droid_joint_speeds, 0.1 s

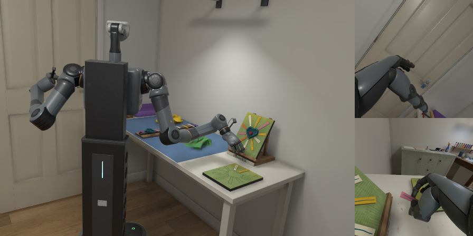R joints -21 15 44 99 -25 -95 127, 87 -721 78, 2 -49 -87, -97 -21 9, 1, tips 17 33 108, 25 55 109, 6 45 63, -14 43 56. L joints -51 15 46 141 -95 22 -134, 365 422 381, 91 -40 -12, -41 -90 -11, 96, tips 17 13 122, 29 -106 123, 6 -107 125, -18 -107 121. Torso joints 681. Camera -1472 -352 683, 96 0 -27, 3 -100 8

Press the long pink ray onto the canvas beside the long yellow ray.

[0.11, 0.53, 0.68, -0.72, 0.79, -0.54, -0.64, 1.00, 0.000, 0.000, 0.000, 0.000, 0.000, 0.000, 0.000, 0.000, 0.000, 0.000, 0.000, 0.000, 0.00, 0.01, 0.01, 0.00, 0.00, 0.00, 0.01, 0.00, 0.000, 0.000, 0.000, 0.000, 0.000, 0.000, 0.000, 0.000, 0.000, 0.000, 0.000, 0.000, -0.002]
